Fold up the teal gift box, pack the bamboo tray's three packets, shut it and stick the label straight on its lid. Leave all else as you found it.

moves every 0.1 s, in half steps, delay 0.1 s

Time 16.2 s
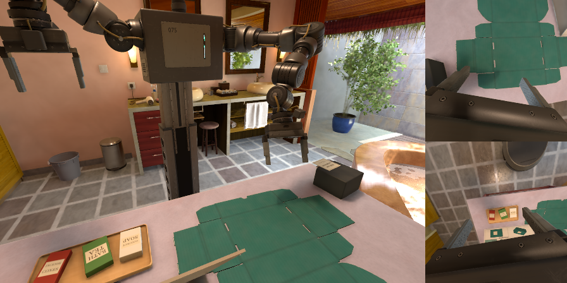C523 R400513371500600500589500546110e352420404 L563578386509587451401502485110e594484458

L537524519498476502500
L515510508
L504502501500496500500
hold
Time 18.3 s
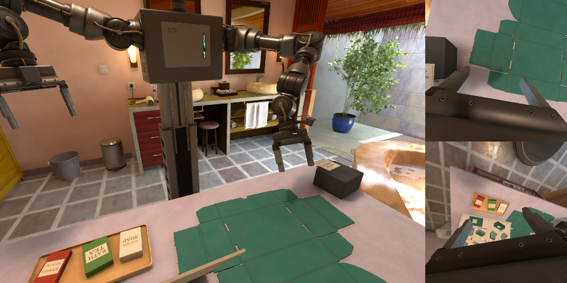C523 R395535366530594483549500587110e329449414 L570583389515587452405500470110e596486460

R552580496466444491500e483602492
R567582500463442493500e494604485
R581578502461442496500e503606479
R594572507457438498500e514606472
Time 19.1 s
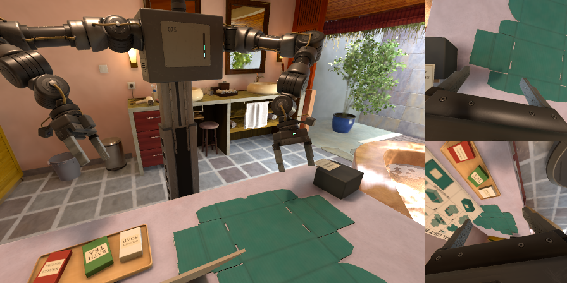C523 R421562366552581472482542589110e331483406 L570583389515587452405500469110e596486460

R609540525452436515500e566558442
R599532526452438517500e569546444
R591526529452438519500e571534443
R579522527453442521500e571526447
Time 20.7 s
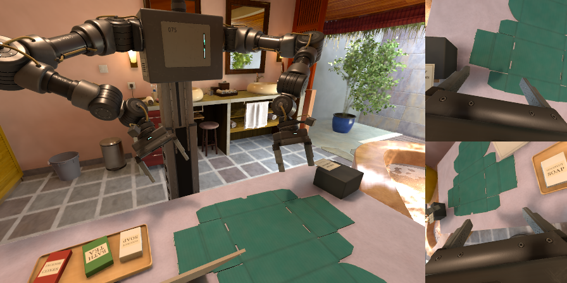C523 R466576378555576465418542461110e371497376 L570583389515587452405500469110e596486460

hold
R516526486498504512460 L508516503500500500460
R532550469495506523460 L515534506500500500460
R545564459492508531460 L521548507500500500460
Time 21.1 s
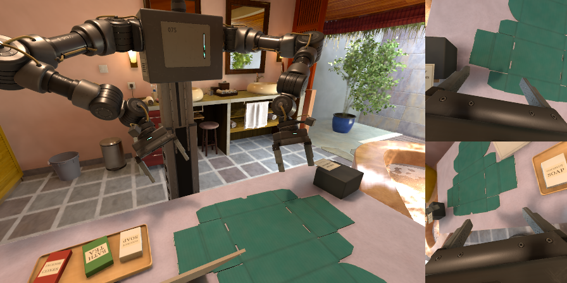C523 R467577377553577464417540461110e374497375 L570583389515587452405500470106e596487460

R546564457492510531460 L523548505500500500460e499524506
R544562457493510533460 L521546507500500500460e499524506
R540560458492510531460 L517542506500500500460e497526505
R540560458492510531460 L515544508500500500460e497528507
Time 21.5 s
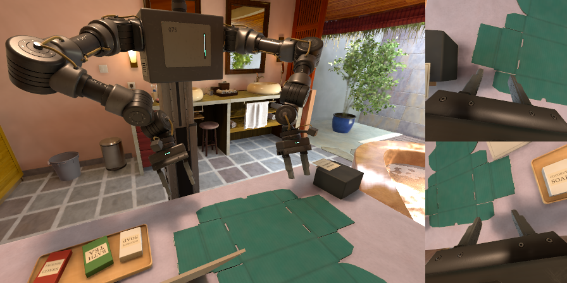C523 R476590369535584458409520465058e400499369 L575592390515587453405500469048e596492462

R539562462492508529460 L517546506500502500466
R529564474495506521471 L513554504
R511564490 L507560503
R500550498 L498550502
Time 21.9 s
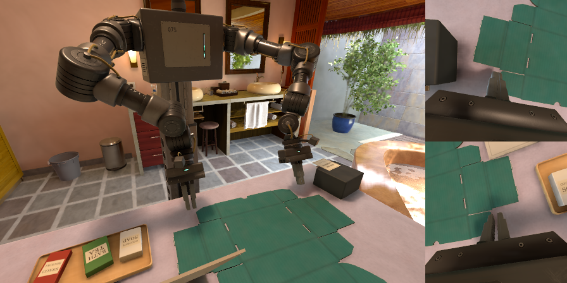C523 R483601361516587453405501469001e422505372 L578601391515587453405500470000e594498463

R496536501e511516508 L496534501
R496524501e509508505 L498520498
R500518502e505510505 L500518500
R502512502 L502512500
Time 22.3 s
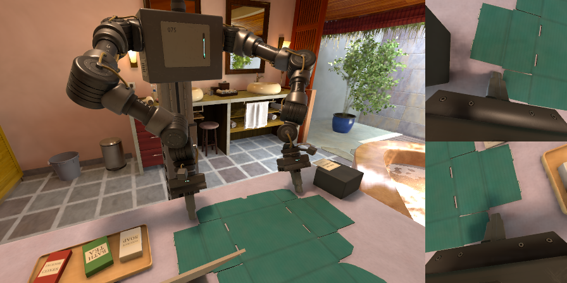C523 R483610361515587452405500470000e425509374 L577609391515587453405500470000e592504462

hold
L500508500500500500500
hold
hold
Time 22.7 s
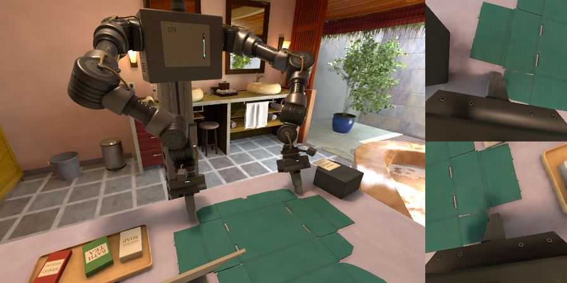C523 R482610361515586452405500470000e425510374 L578610391515586452405500470000e592505462

R508506503 L496504499
R513502506 L490502497
R519502507 L485502496
R520502509 L481502497
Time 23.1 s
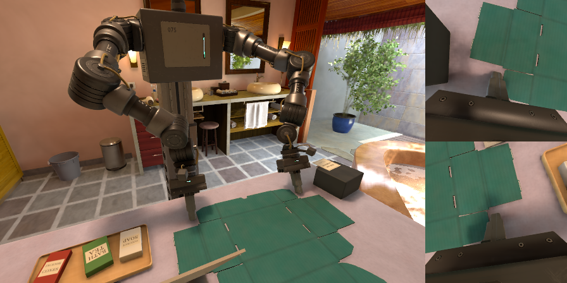C523 R483610361515586452405500470000e425510374 L577610391516586452405501470000e591505462

R508502513502496500500 L475502512500496502500
R494502517500494500500 L472502530500494502500
R484502527502490500500 L461502550500492502500
R477502536502488498500 L451502566500490502500e511506517
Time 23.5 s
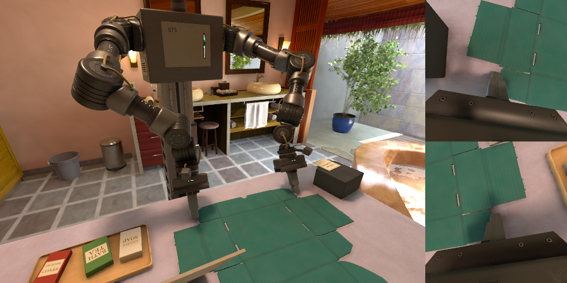C523 R484610363515586452405499468000e426510374 L575610393517586452405501467000e591505462

R472502542502486500500 L444502575503490504500e508508515
R472502542502488500500 L440502575503490504500
R472502541502488500500 L442502573503490504500
R475502540504488499500 L447502568501488504500
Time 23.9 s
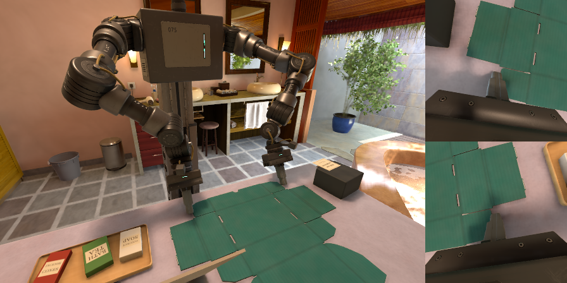C523 R479610369519586453408499461000e421510373 L567610406521586454408502461000e593506466

R479502537504488499500 L452502561501490504500
R480502531502490500500 L461502552501492504500
R480500517502492500500 L479500537
R482496499e467496495 L501496522
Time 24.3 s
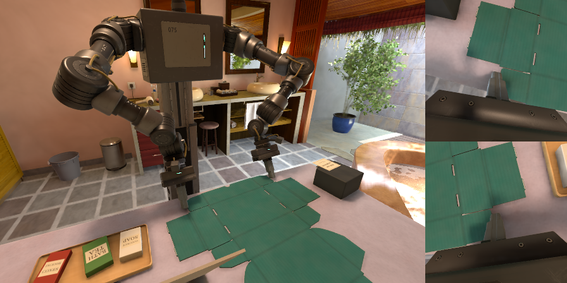C523 R474610375522586454411499455000e416509372 L559610418525586455411501454000e594511469

R494482473e467488493 L523480491
R513466450 L535466461
R535470424 L542470427e501462476
R547486408 L550486410
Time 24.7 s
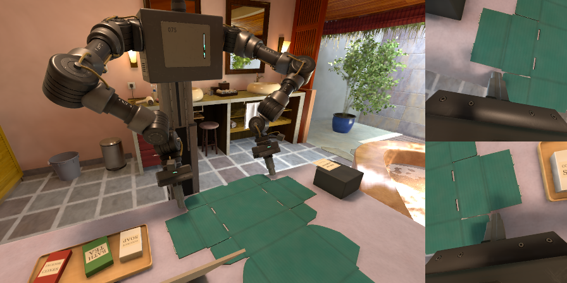C523 R473607370523587455412500453000e412507371 L562607417523586455411500454000e596508470

R554496399 L554496397
R556498399 L553498395
R556496399 L552498397
R554496401 L552496399
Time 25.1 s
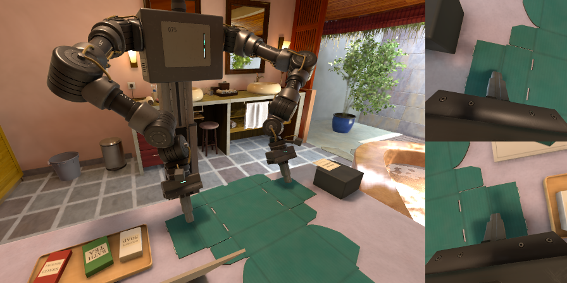C523 R483605352523587456412499453000e418504371 L572605398523587456411500454000e593504464

R548496410 L548496410
R541498423 L541496421
R530500443 L528498443
R521500463 L519498461
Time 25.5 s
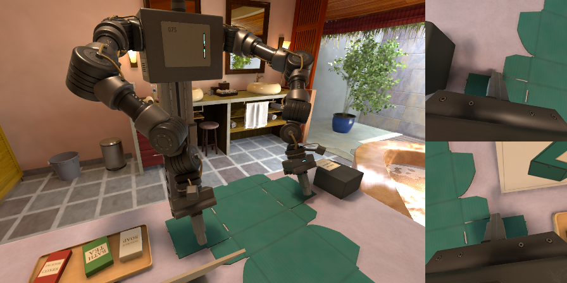C523 R493605333523587456412500453000e430504373 L582605379523587456411500454000e584505455

R511498480 L511498480
hold
hold
hold
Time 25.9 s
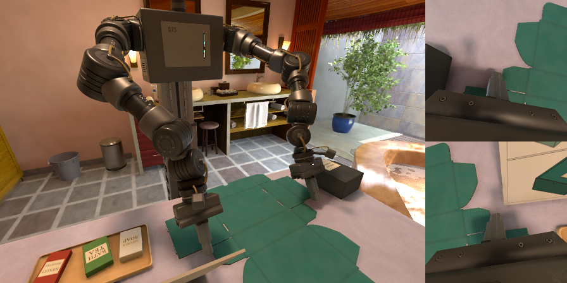C523 R495604329523587456411500453000e432505374 L584604375523587456411500454000e582505453

hold
R500518500 L500518498
R504534497 L501534494
R504536499500502500500 L499536494
R506522501 L497522494
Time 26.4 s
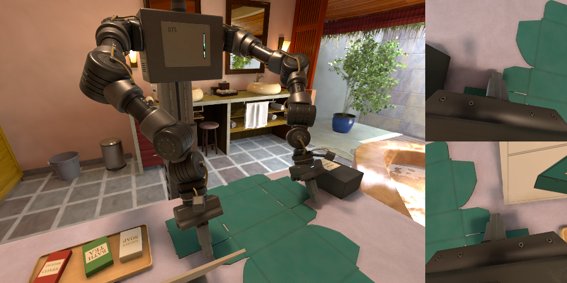C523 R496608329523587456411500453000e434509376 L584608374523587456411500454000e579509452

R507508505 L493508495
R511502506 L487502496
R513502508 L487502492
R515502508 L489500492
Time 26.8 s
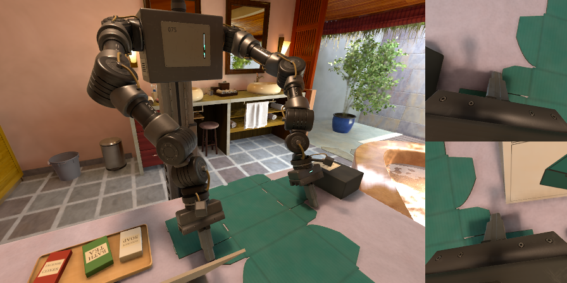C523 R497610329522587455411499454000e436509377 L582610374523586456411500454000e577510451

R511494504 L491492493
R513484506502498498500e503482493 L489482494500502502500
R515470506 L487468494e511472492
R518460512 L483460492
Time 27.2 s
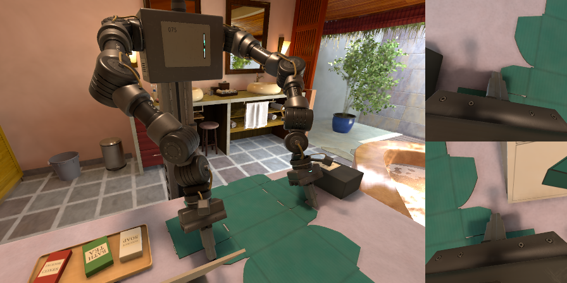C523 R498609329521587455411498455000e436508376 L582609373524587456412501453000e577509451

R524454515 L474454490
R524458515 L474460490
R504480501 L496480499
R478510489 L522510511
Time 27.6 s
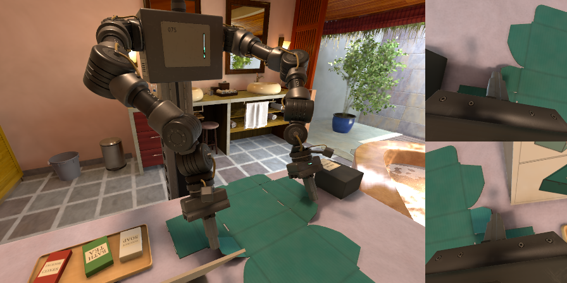C523 R500601331522586455411499454000e436503374 L580601372524587456411501454000e580502450

R465542481 L535542517
R471558484 L528558514
R496548499 L500550502
R520522511500500498500 L480522489498500500500
